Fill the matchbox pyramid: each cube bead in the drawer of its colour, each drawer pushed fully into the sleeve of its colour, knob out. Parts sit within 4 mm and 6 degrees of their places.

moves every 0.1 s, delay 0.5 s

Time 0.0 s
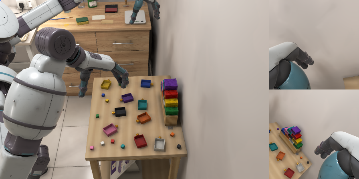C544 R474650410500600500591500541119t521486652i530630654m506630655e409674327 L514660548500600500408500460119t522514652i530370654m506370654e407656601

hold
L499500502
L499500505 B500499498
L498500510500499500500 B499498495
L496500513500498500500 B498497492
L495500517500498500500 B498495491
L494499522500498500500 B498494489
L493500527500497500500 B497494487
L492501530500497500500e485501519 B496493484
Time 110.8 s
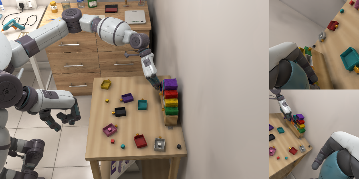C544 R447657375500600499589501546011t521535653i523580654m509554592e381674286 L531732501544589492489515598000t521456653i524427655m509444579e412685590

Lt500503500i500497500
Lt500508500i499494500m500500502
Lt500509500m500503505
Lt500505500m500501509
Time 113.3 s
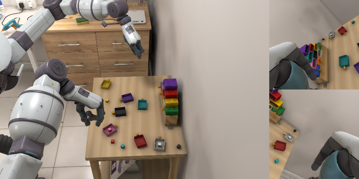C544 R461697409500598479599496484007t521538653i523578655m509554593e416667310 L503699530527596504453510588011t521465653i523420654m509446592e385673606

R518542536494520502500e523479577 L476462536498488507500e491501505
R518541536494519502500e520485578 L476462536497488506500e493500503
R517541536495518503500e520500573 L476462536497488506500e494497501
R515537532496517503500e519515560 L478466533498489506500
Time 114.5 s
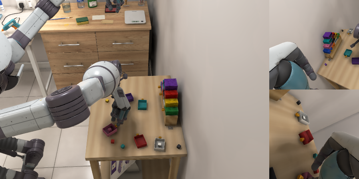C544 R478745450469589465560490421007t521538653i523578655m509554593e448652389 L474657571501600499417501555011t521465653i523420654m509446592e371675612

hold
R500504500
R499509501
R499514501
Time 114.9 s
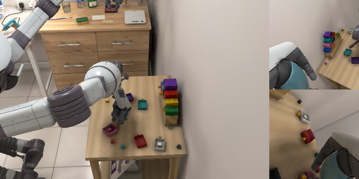C544 R478746451469589466559490420007t521538653i523578655m509554593e449653391 L473655572500600500416500555011t521465653i523420654m509446592e371674612

R499516501t500501500i500497500
R499514500t501504500i501494500
R499511500
Rt500504500
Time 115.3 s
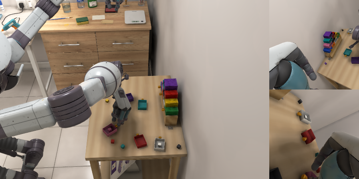C544 R478747451469589466560490420007t521538653i523578655m509554593e449654391 L473655572500600500417500555011t521465653i523420654m509446592e372674612

Ri501495499
Rt502507498i502490497m500500497
Rt502511496i502486495m500499496
R500498499500500499500t503512496m500500496
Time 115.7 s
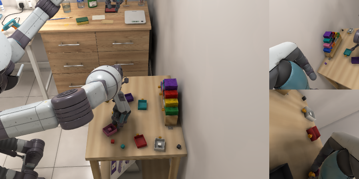C544 R478753451468588466560490420003t521540653i524574655m509554593e450658392 L473655572500600500417500555011t521465653i523420654m509446592e372674612

R500492499500500498500t503514496i502487496m500500496
R500487499t502512497i502489497m500500496
R500487500t501507498i501494498m500500496e496489500
R500492500t501505499i500494498m500500496e497492501
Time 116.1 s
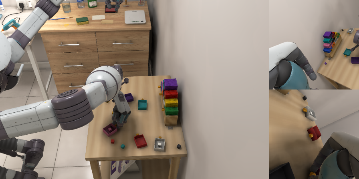C544 R478753451469589466560490420000t520542653i525571655m509554591e451658392 L473655572500600500417500555011t521465653i523420654m509446592e372674612

Rm500500496e499498499
hold
R500500500m500501498
R500499500
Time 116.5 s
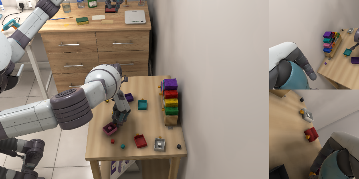C544 R478750451470589466559490420000t521543653i525571655m509554586e450656391 L473655572500600500417500555011t521465653i523420654m509446592e372674612

R500494500502499501500
R501489500504498501500
R502488503503494501500
R504490507502488501500
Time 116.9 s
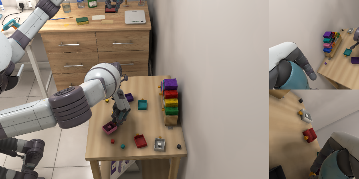C544 R478748451470589466559490420000t521542653i524571655m509554581e449655391 L473655572500600500417500555011t521465653i523420654m509446592e372674612

R506492512501481501500e496490502
R508493515500475500500t502507498m500501499e495487502
R510492517500471499500t502508498i501492498e495488500
R511492519500468499500t502510497i502491497m500501499e494487496
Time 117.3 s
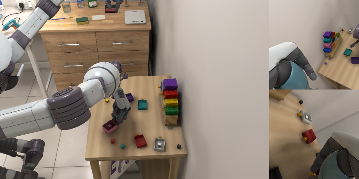C544 R478745451470590468561493421001t521542653i524571655m509555581e449654389 L473655572500600500417500555011t521465653i523420654m509446592e372674612

R511492519500467500500t502511497i502489497m500500499e495491490
R511492519501466500500t502512497i502488496e501507479
R511492518501466499500t502514496i502487495e501509474
R511492517501466499500e499506474
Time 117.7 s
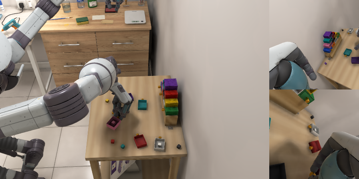C544 R481742456479590461582494443001t521542653i524571655m509555580e447650389 L473655572500600500417500555011t521465653i523420654m509446592e372674612

R510491517501467500500e501514469
R511491517501467500500e501517466
R512493516501466500500e498512468
R512492516501466499500e495506469
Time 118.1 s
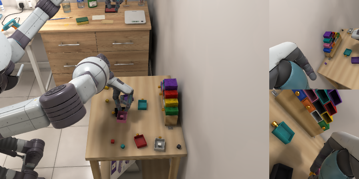C544 R487738465499590456599495488000t521543653i525571655m509556579e446647386 L473655572500600500417500555011t521465653i523420654m509446592e372674612

R511492516501466500500e495508470
R512492515501467500500e495509470
R513492515502467500500e495509473
R513491515502466500500e496509479
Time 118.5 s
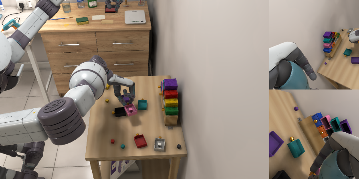C544 R492735472520590461593495536000t521543653i525571655m509556579e447652374 L473655572500600500417500555011t521465653i523420654m509446592e372674612

R513492515501467501500e498510484
R513492515501468501500e500510490
R514492513502470500500e501512491
R514493511503473500500e504517495
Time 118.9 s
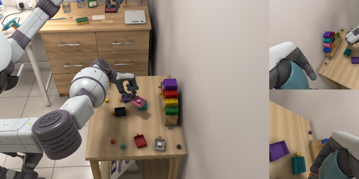C544 R498731480536590474565495575000t521543653i525571655m509556579e445655364 L473655572500600500417500555011t521465653i523420654m509446592e372674612

R518495509503479500500
R525496507502485500500
R525499505502491500500
R519500502
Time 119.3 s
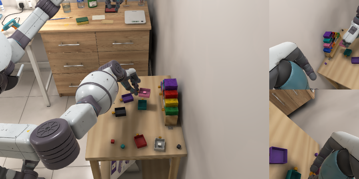C544 R503728487543590493523496597000t521543653i525571655m509556579e444658357 L473655572500600500417500555011t521465653i523420654m509446592e372674612

R511500500
R504499500t502512497i501490497
Rt502507498i501494498m500500499
Rt501506499i500495499
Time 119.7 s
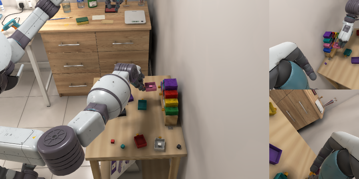C544 R511726492543590508495493600000t521543653i525571655m509556579e447666357 L473655572500600500417500555011t521465653i523420654m509446592e372674612

Rm500500501
R502501500499500499500
R505502500e501497504
R506502501499499499500
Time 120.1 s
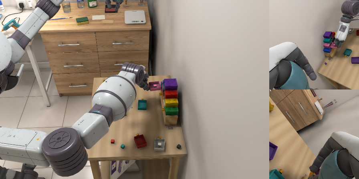C544 R515726492543590510494492599000t521543653i524571655m509556579e448671359 L473655572500600500417500555011t521465653i523420654m509446592e372674612

R506501501
R505500499
R503500496
R502500498500503500500
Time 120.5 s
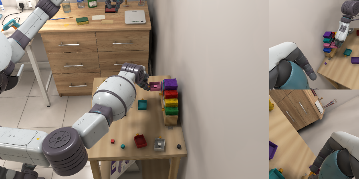C544 R516726492544589509494493600001t521543653i524572655m509556579e448671359 L473655572500600500417500555011t521465653i523420654m509446592e372674612

R503500504500507500500
R502499506500507499500
R501500504
R500500500500501500500
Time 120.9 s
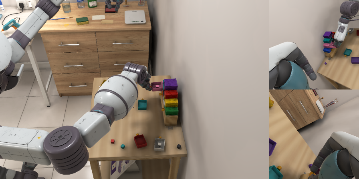C544 R518726492544589509493494600001t521543653i524572655m509556580e449671361 L473655572500600500417500555011t521465653i523420654m509446592e372674612

hold
hold
hold
R504500502499502500500
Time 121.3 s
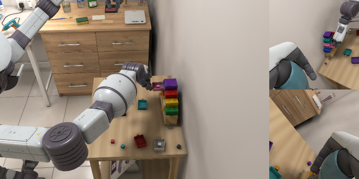C544 R519726493545589506500494600001t521543653i524572655m509556580e449668362 L473655572500600500417500555011t521465653i523420654m509446592e372674612

R509500504498503500500
R515500503e503498512
R518500502e504503511
R519500500e504504510
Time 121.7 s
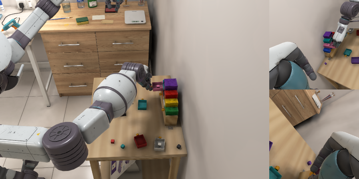C544 R519726493545589505501493600001t521543653i524572655m509556580e449668362 L473655572500600500417500555011t521465653i523420654m509446592e372674612

R518501500t501506498i501493498e504506508
R515499500i501494498e503506506
R510500501t501504499i501495499
R507501500t500502500i500499500
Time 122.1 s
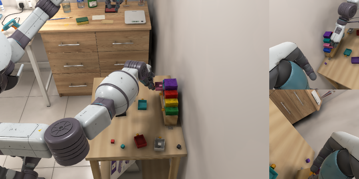C544 R524726494545589503503495600001t521543653i524572655m509556580e449667366 L473655572500600500417500555011t521465653i523420654m509446592e372674612

R505500500t500500501i500501500
Rt500499500
R501500500i500501500
Rt500499499i500501500
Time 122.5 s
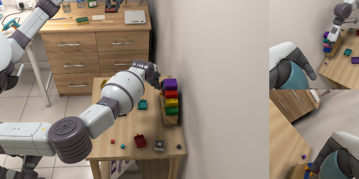C544 R530726494545589503503495600001t521543653i524572655m509556580e451669369 L473655572500600500417500555011t521465653i523420654m509446592e372674612

Rt500497500i499503500
Rt500493500i499508500m500500502
Rt500493500m500499508
Rt500496500i499507499m500500506
Rt501500500m500497506
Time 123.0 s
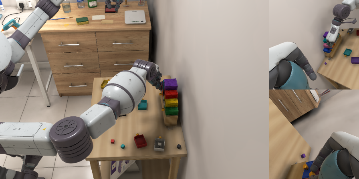C544 R532727494545589503503495600003t521541654i524573656m509556580e451671370 L473655572500600500417500555011t521465653i523420654m509446592e372674612

Rm500498505
hold
R499500500t500503500m500501504
R494499500i500498501
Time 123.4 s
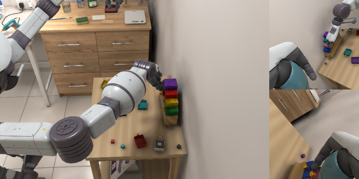C544 R532726495545589503503495600011t521535653i523579655m509555583e451671370 L473655572500600500417500555011t521465653i523420654m509446592e372674612

R487498499500501500500
R480497494500505500500i501496500
R475496489500509500500t500504499i500497499
R476495481500516500500t500501500i500498500e487476480
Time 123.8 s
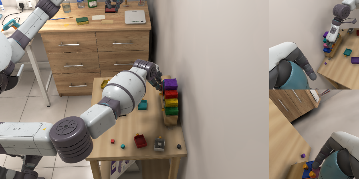C544 R532727495545589503503495600012t522535653i523582654m509553590e451671370 L473655572500600500417500555011t521465653i523420654m509446592e372674612

R479495473500523501500e488483479
R479496467501529501500t500498500e490496475
R480496462501533500500e491497478
R486501460501535500500e493493488
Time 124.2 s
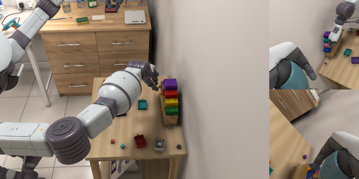C544 R526726493545589500508495600008t522538653i523579655m509554593e450667367 L473656572500600500417500555011t521465653i523420654m509446592e372674612

R493504460501535500500e495490496
R502512460500536500500e499494503
R509518460499536500500e504501509
R516524460499536500500e508507514
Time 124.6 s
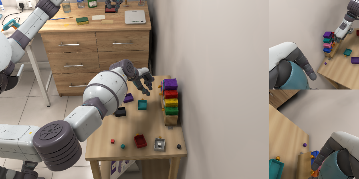C544 R517724480543589486542494590007t522538653i523578655m509554593e445661358 L473655572500600500417500555011t521465653i523420654m509446592e372674612

R521527459499536500500e509507517
R525529460499534500500
R526529463499532499500
R524527469498528499500
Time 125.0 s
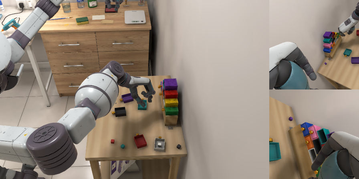C544 R515726461532589468581492558008t521538653i523578655m509554593e443658354 L473655572500600500417500555011t521465653i523420654m509446592e372674612

R520522475498522500500e509513518
R514515483499515500500e506509512
R508509490499509500500e504506508
R503504496499504500500e502502505
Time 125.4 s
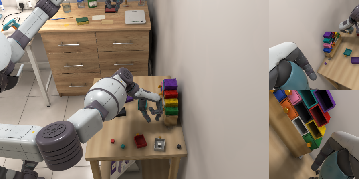C544 R522736446515589458598491517008t521538653i523578655m509554593e446662359 L473655572500600500417500555011t521465653i523420654m509446592e372674612

hold
hold
R500505499500500500500
R500510499
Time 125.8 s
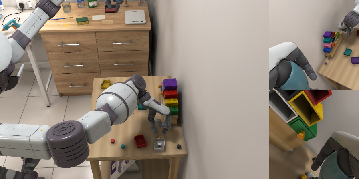C544 R531745435500589454598491483008t521538653i523578655m509554593e450668365 L473655572500600500417500555011t521465653i523420654m509446592e372674612

R500515499
R500516499t500501500i500497500
R499515499t500504500i501495500
R499511499
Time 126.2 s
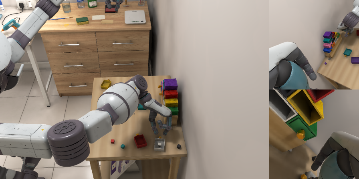C544 R531746434500589454598490481008t522538653i523578655m509554593e450669366 L473655572500600500417500555011t521465653i523420654m509446592e372674612

R500505500t500504500
Rt501500500i500498499
Rt501506499i501492498m500500498
Rt502511497i502488496m500499496
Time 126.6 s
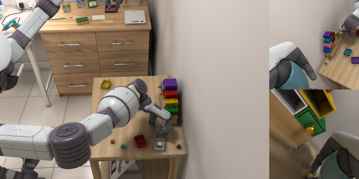C544 R531752434499589454598491481007t522538653i523577655m509554593e451672366 L473655572500600500417500555011t521465653i523420654m509446592e372674612

R500498499501500500500t502514496i502487496e499494500
R500493499502500500500i502488496m500500496e498492498
R500487499t502511497i501490497m500500496e498495496
R500486500t502506498i501494498m500500496e498495497
